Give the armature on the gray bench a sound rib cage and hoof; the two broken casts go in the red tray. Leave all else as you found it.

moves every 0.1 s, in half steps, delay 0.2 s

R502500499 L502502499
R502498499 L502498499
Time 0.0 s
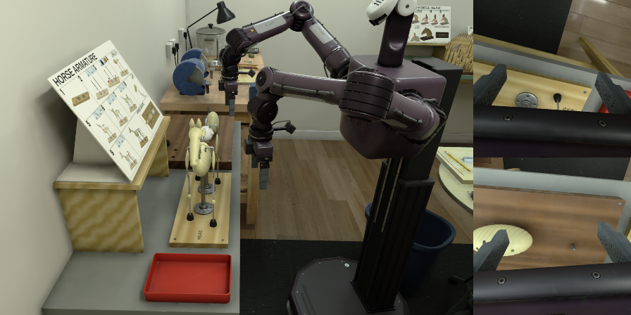C529 R497641600500600500516500401110e565553628 L521647482500600501517500401110e571564428

R502488499e495486495 L502490499e497488503
R502476499e495474495 L502476499e498474501
R504464499e495464495 L504466499e498464501
R504456499e495458495 L504458499e499458502
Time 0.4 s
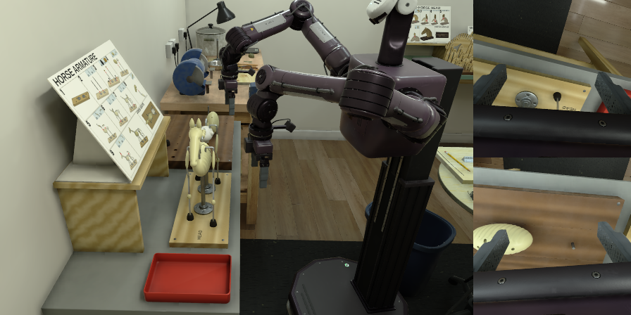C529 R497639600500600500516500401110e565551628 L521645482501600500517500401110e571563429

R502448499e498452493 L502448499e499454504
R502450499e496454493 L502450499e499454504
R502458499e496456493 L502458499e499458504
R502466499e493460494 L502466499e497462503
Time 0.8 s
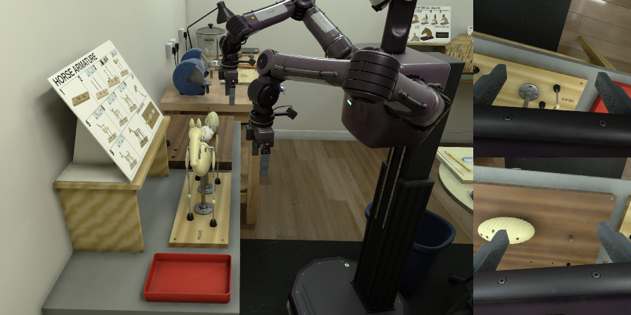C529 R497628600500600500516500401110e565542628 L521634482501600501517500401110e571554428

R502464499e493460494 L502464499e497460503
R504460499e495458495 L502462499e497458503
R504458499e495458495 L502460499e497458503
R504460499e495458495 L504460499e497460503
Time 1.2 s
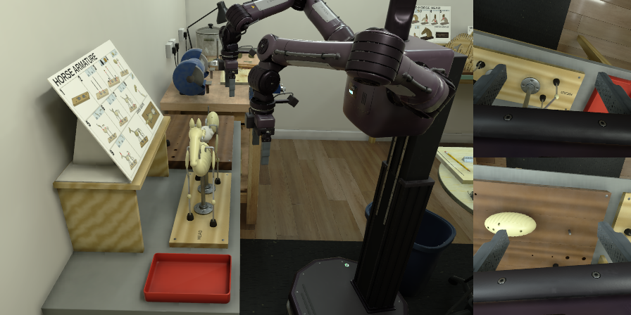C529 R497618600500600500516500401110e566531627 L521624482501600501517500401110e571542429

R502462499e493458494 L504462499e497460503
R502460499e493458494 L502462499e497458503
R502460499e493458494 L502460499e497458503
R502458499e495458495 L502460499e497458503
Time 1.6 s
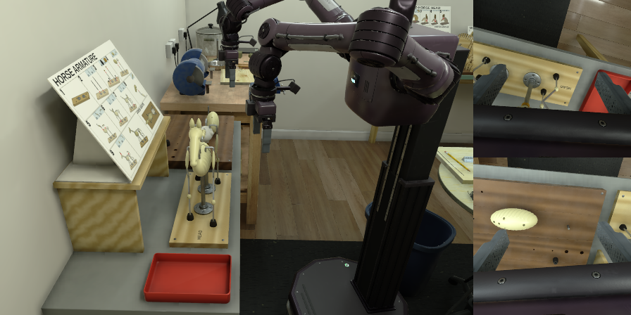C529 R497610600500600500516500401110e566524628 L521616482501600500517500401110e571535428

R504458499e496458493 L502460499e497458503
R504462499e495458495 L502462499e497460503
R502470499e491462495 L504470499e495462503
R502482499e491472495 L504482499e495472503
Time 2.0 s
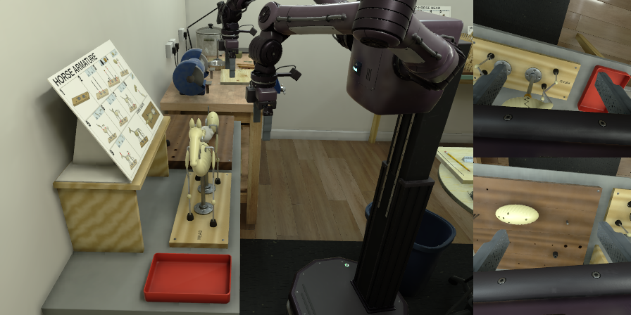C529 R497600600500600500516500401110e566512628 L521606482501600501517500401110e571524429

L502494499
hold
hold
hold
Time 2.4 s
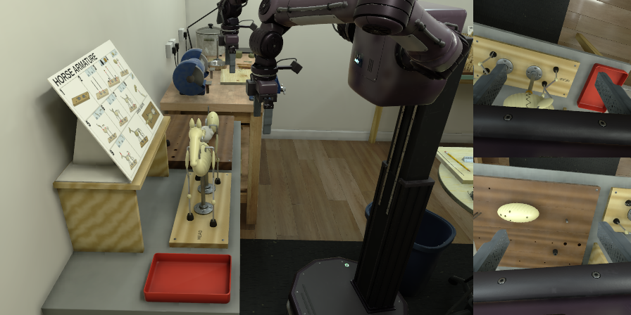C529 R497598600500600500516500401110e565509628 L521604482501600500517500401110e571520429

hold
L518496511505520497500e507482504
L533492523509542496500e516462509
L542488530512554495500e518462509
L547488533510560494500e512474509
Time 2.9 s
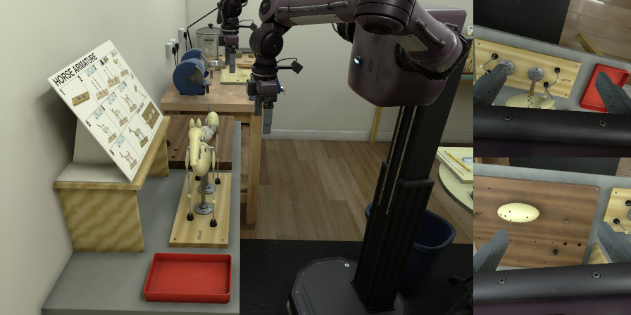C529 R497597600500600500516500401110e565509628 L523603484502600503506503400110e573516429

L551488535507566496500e506478514
L553486535505572495500
L553486535501578496500
L553486535496580499500
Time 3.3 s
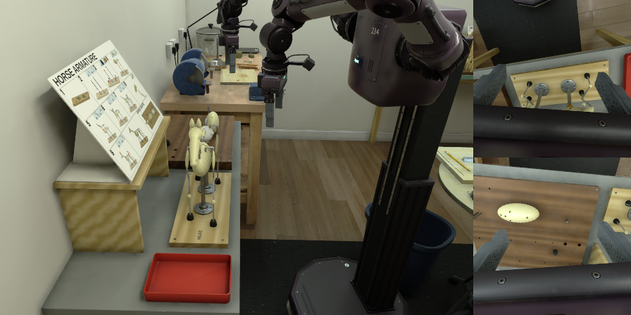C529 R497597600500600500516500401110e565509628 L533600491508599507459510409110e575511431

L551484533492580500500e500458552
L550484530487580501500e505454559
L545484527484576504500e507458564
L539486523482572504500e511460565
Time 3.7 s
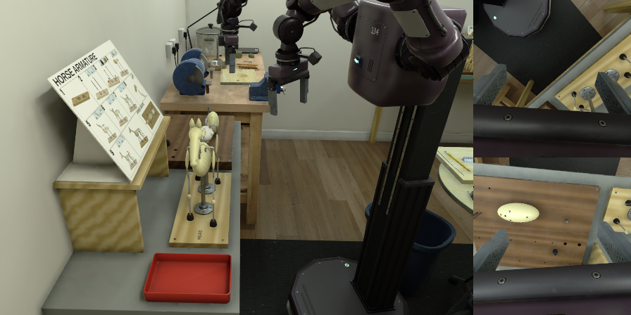C529 R497597600500600500516500401110e565509628 L544596499510599497414507450110e575502442

R503498497 L534488520481568503500e513462566
L529492514481562503500e516466564
L526494511480552505500
L520494510482542504500
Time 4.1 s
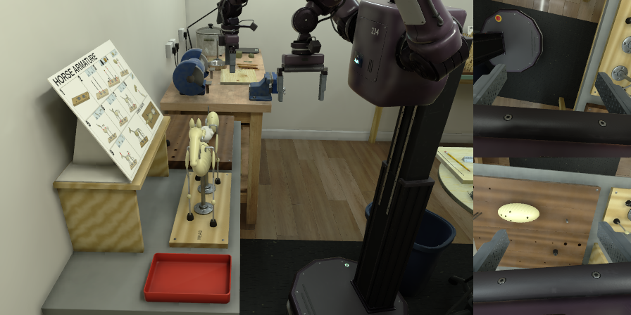C529 R497597600500600500516500401110e565509628 L552593505501598479400501502110e579494456

L514498504491524502500
L506500500498508501500
hold
hold
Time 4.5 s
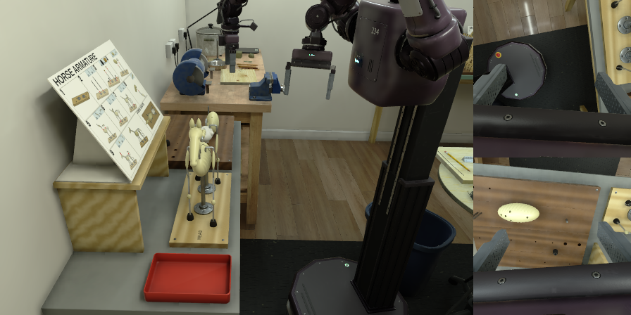C529 R497597600500600500516500401110e565509628 L555592507492595470404501528110e581491462

hold
hold
L506502500
hold
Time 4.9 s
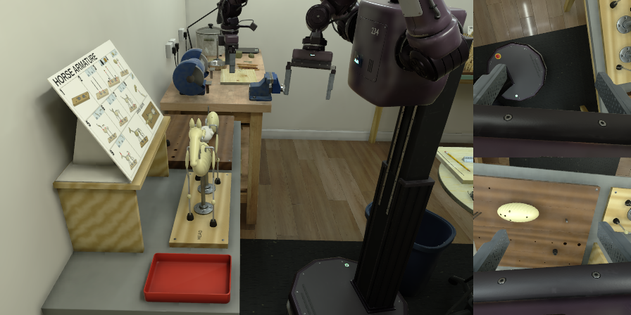C529 R497597600500600500516500401110e565509627 L555592506492595470404500528110e581491462

L505502497
hold
hold
hold
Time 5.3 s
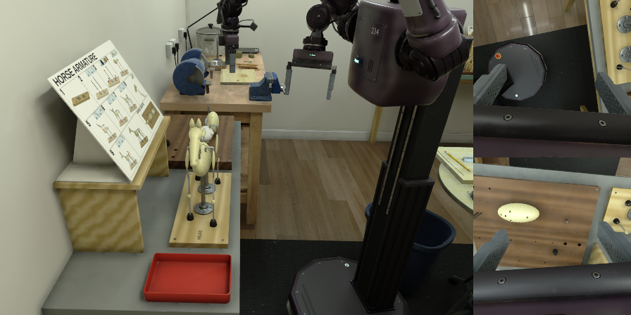C529 R497597600500600500516500401110e565509628 L555592507492595470404500528110e581491462

hold
R503500503 L504502499
R504496509501498502500
R504494516
R506492522501496502500
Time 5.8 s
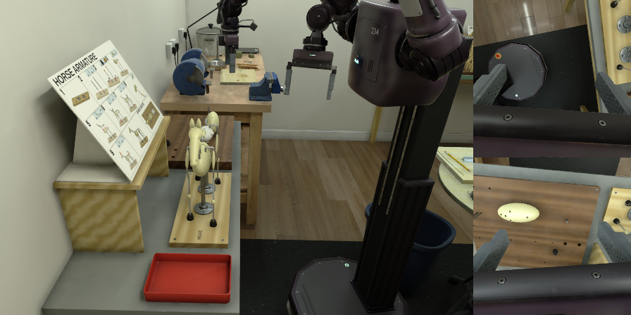C529 R497597600500600500516500401110e565509628 L555592506492595470404500528110e581491462

R507492529503494505500
R509490536502494507500
R511490542503494505500e524492513
R512488547503492505500e526490511
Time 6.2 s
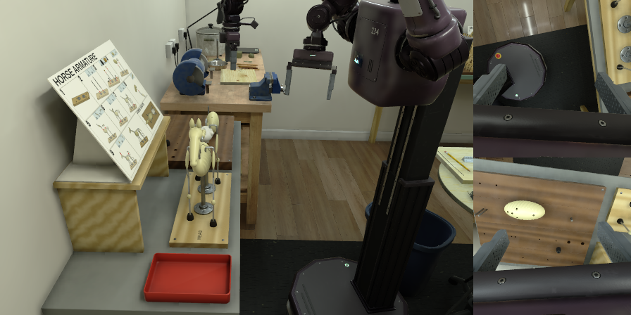C529 R497595607497600501520502402110e570509632 L555592507492595470404500528110e581491462

R514488547505490505500e529496516
R517492550505488505500e532502519
R521494551503486505500e535506522
R525496552502486507500e539508525
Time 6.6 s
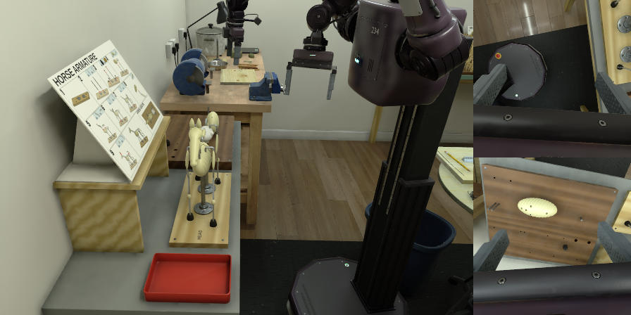C529 R500593617493600503527505404110e577509636 L556592507492595470404500528110e581491462

R528500551503484505500
R531506548503482505500
R530512541501480504500
R530518533501476504500
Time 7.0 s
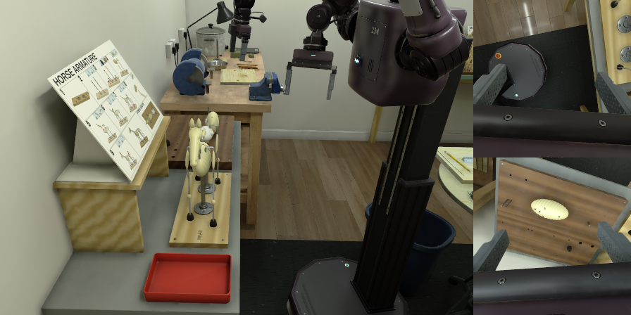C529 R504592628488599503536507407110e585511641 L556592507492595470404500528110e581491462

R531522525501474504500
R530528519499472504500e531536525
R528532510499468504500e526546526
R523536498499464504500e521548522
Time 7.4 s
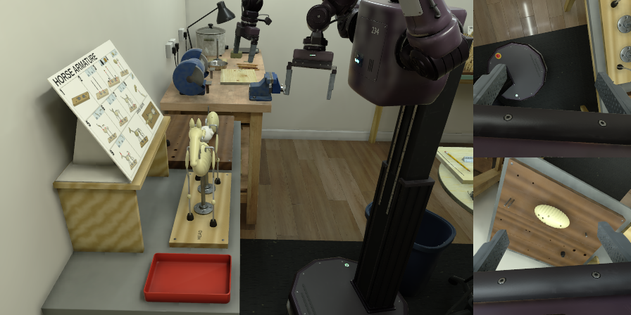C529 R510596636484599501552509415110e594516647 L556592507492595470404500528110e580491462

R520538487499462504500e515550521
R517540476499460504500e509552519
R512540464498456506500e502552515
R506538456500452506500e496554514
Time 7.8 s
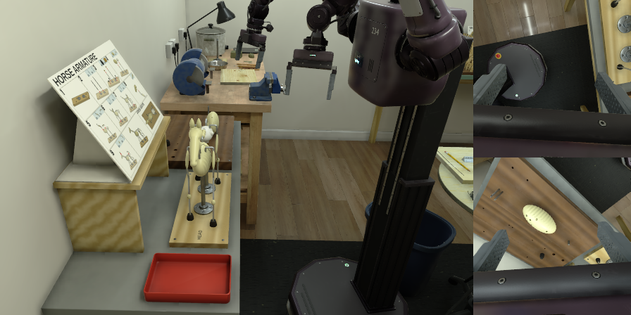C529 R515604636482598494575510435110e601530653 L556592507492595470404500528110e581491462

R502534449500448508500e489552509
R499530442502446509500e485552508
R495526434504444509500e476550506
R492520431505444512500e470544502
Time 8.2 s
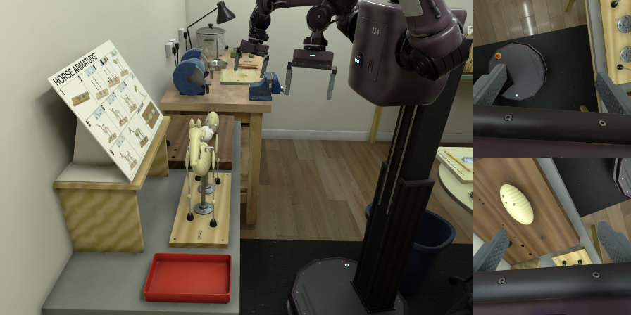C529 R515613626480597486594514468110e599541656 L556592507492595470404500528110e581491462

R492516431507442512500e469538500
R490508429508442515500e462532496
R490504431510442515500
R489500433512442516500
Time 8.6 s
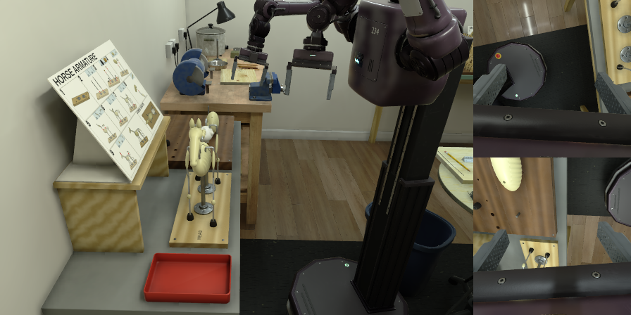C529 R513617611479596482596523512110e593549655 L556592507492595470404500528110e581491462

R492498438515442514500e459512489 Le499498502
R491492442516444517500
R490488439519436520500
R492488446520442518500e457494484 Le499500504
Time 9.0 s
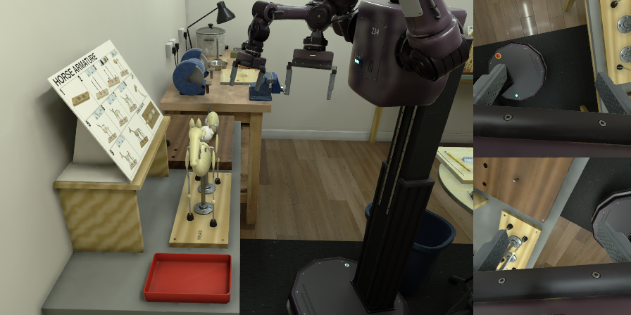C529 R511617599477595481583529547110e587553654 L555592506492595470404500528110e581491462

R493488457519452515500e466490487
R493484463519454515500e466486487 Le499500502
R498486470521458514500e471484486
R496484476521462514500e473482486
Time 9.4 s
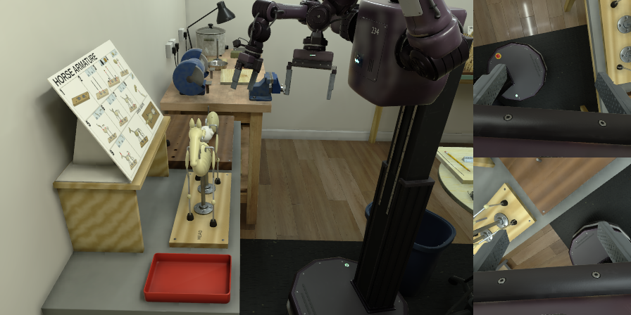C529 R508613587471595484546528584110e577551651 L555592506492595470404500528110e580491462

R496486478520464512500e475482487
R496488482518466511500e480482488
R498488485516472511500e484482489
R497488487516476509500e484482491
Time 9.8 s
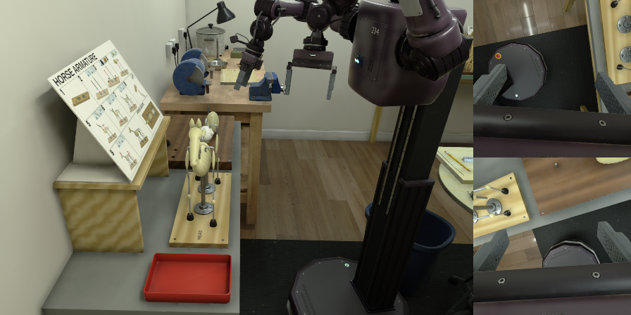C529 R506610582466593490516516597110e572547648 L556592507492595470404500528110e581491462

R498490491514478508500e486484490
R500490494513482506500e491486495
R499492496509486505500e490488491
R499494496507490504500e493488494
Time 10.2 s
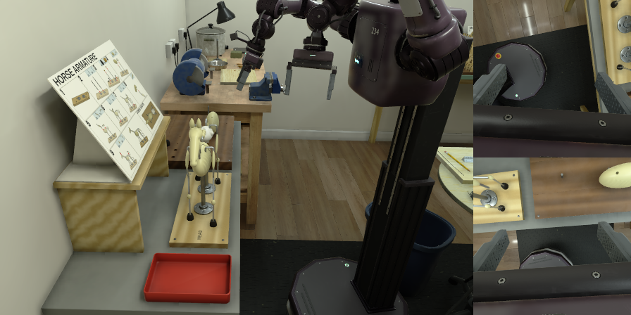C529 R505608580462592494499507600110e569544647 L555592507492595470404500528110e581491462

R503498497505494504500
R503498497
hold
R502502499500500500500
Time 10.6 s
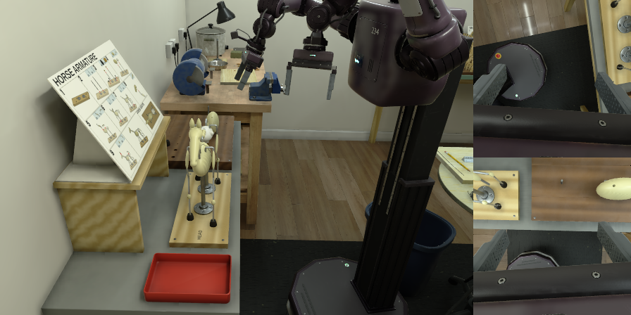C529 R505606580460591496490500600110e568542646 L556592507492595470404500528110e581491462

R502502499
hold
hold
hold
R505500497
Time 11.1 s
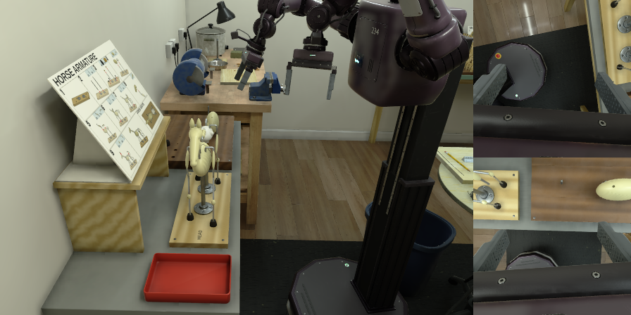C529 R505606580460591496490500600110e568542646 L556592507492595470404500528110e581491462

R507500496
hold
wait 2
B504502499
B511508497
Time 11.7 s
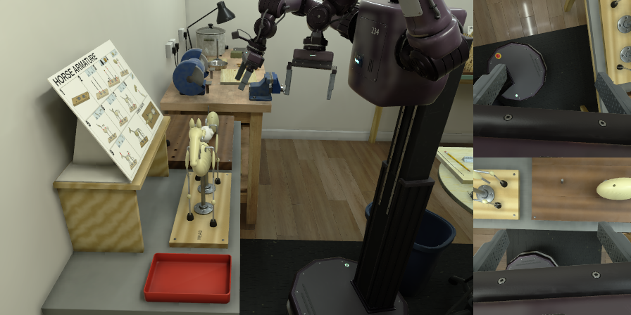C529 R505606579460591496490500600110e568542646 L556592507492595470404500528110e581491462

R499502496 B520514494
B529519492
B536524490
B541528489
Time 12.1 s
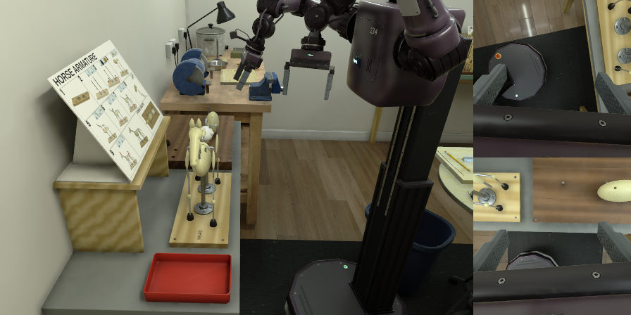C529 R501606577459591496492501600110e562542640 L551592503491595470404500529110e572491456

R501502498 B545530488
B547531487
B546531487
B544530488
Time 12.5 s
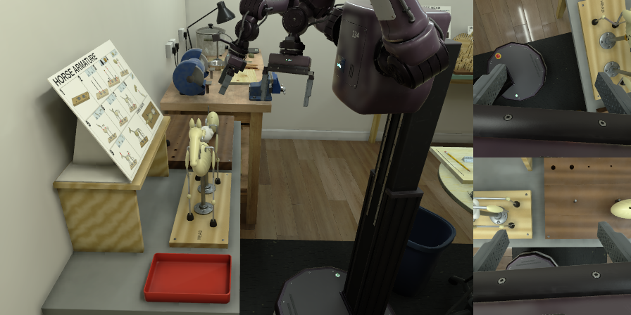C529 R485607565460591498495500600110e550542626 L532592489490595471405500533110e552491443

B540527489
B535523490
B528519492
B520514494
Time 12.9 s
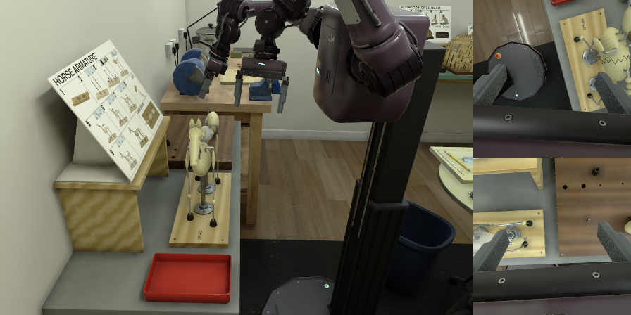C529 R470607555460591499499500600110e538542615 L514592478489595471407500536110e533491431

B511507497
hold
hold
hold
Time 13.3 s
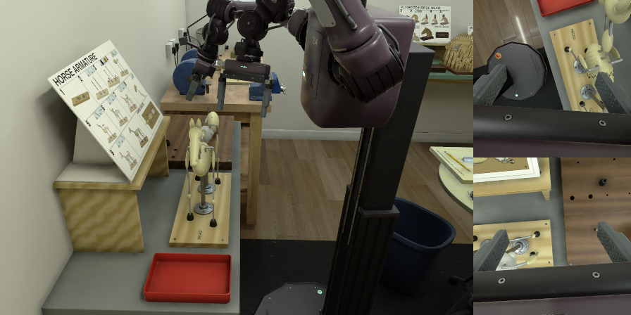C529 R463607551460591500500500600110e534542611 L506592473489595472407500537110e527491427

hold
hold
hold
hold
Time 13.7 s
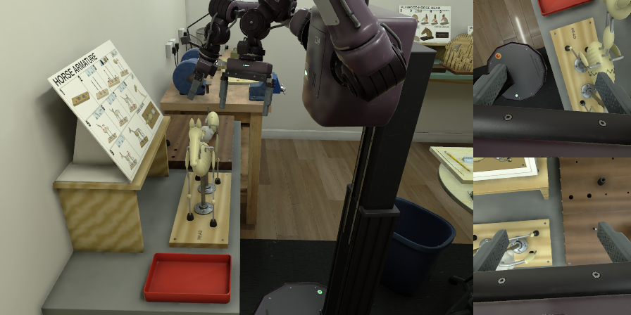C529 R464606552459591500500500600110e533542611 L507592474489595471407500538110e527491427

hold
hold
hold
L488506499500494500493
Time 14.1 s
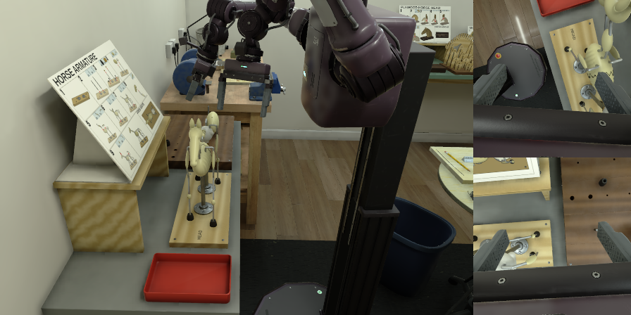C529 R464607551459591500500500600110e533542611 L507592474489595471407500537110e527491427

L469510498498488501478
L450516501496482501500e489508539
L436522505496474501461e495506557
L428524507493470502500e489514563
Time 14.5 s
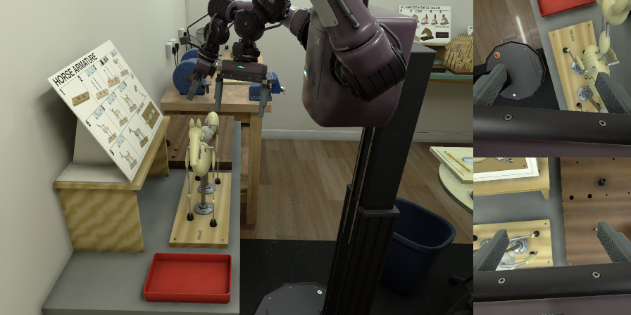C529 R464606551459591500500500600110e533542611 L502593474490595469405501532110e525493432

L424524506493470504463e477528562
L432532500495474503500e469536552
L444540493495478503491
L466540487498486501500
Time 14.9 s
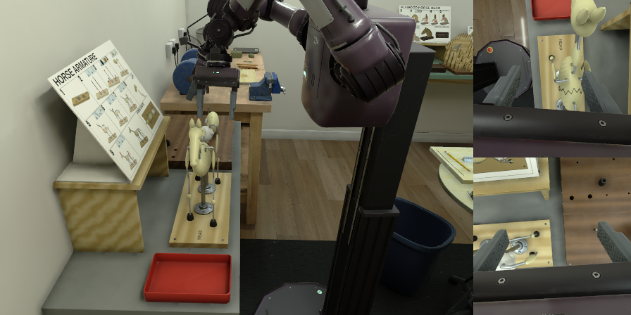C529 R464607551459591500500500600110e533542611 L487598476496593464401501512067e523496442

L490534485499494502500
L503520488
hold
hold
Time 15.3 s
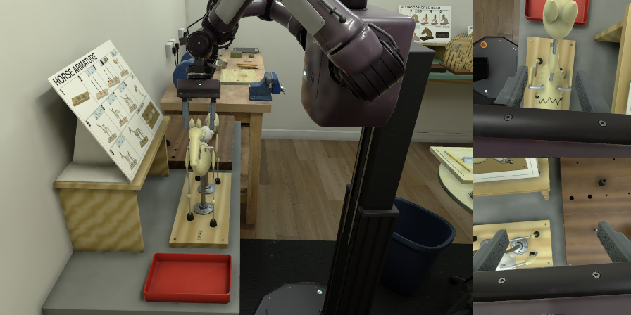C529 R464607551459591500500500600110e533542611 L478606474500592461400500500058e517503447

hold
L501502498
hold
L502510492502500499488
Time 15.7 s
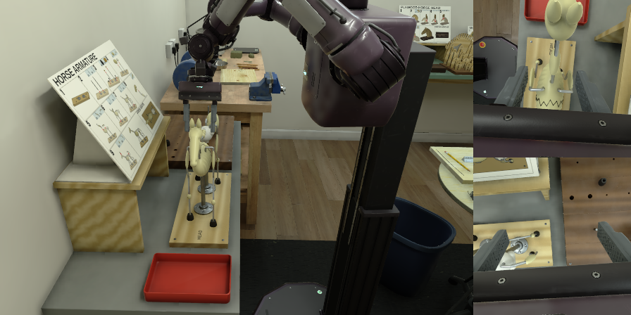C529 R464606551459591500500500600110e533542611 L479606474500592461400500501058e517503447

L502524486504500499500
L499536479506500500475
L499544475508500500500
L500542477506500500491
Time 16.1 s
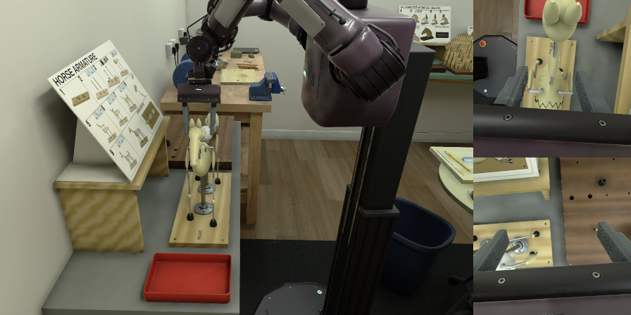C529 R464606551459591500500500600110e533542611 L478610472500593463400500501049e514505443

L500534484
L503522490
hold
L504502499
